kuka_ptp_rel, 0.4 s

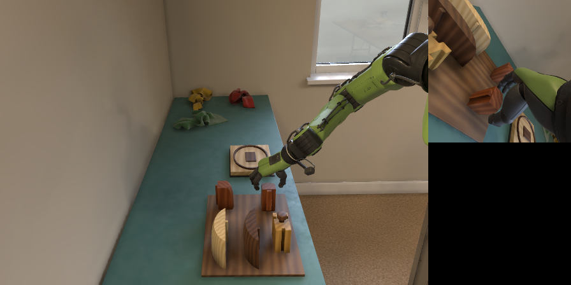R joints -33 53 126 -78 54, 307 -442 879, -17 -34 -93, 91 -42 -1, 62, tips 15 8 125, 24 85 126, 6 85 125, -10 40 66. Torso joints 775. Base. Camera 847 431 1547, -33 -83 -44, -92 39 -4

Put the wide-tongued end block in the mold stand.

PTP_REL {A1 -0.05, A2 -0.09, A3 0.18, A4 -0.15, A5 -0.04}
GRIP(62.2)
SET_torso({t1 -16.8})
